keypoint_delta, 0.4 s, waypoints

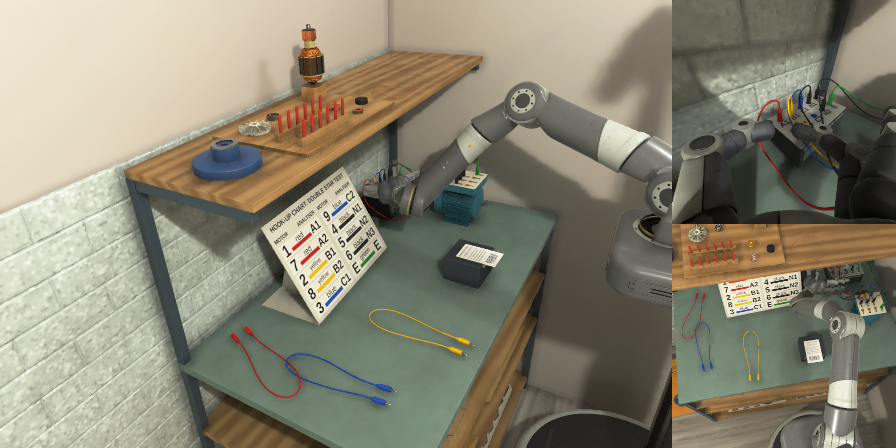R 110 753 1576, -26 24 93, 97 6 25, 20, tips 0 -24 158, 30 125 157, 0 20 160, -30 124 158. Base. Camera 910, -3 49 87, 100 6 0

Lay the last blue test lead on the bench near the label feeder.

R564456455467556456471565468t500500500i500500500m500500500r500502498 B500500500
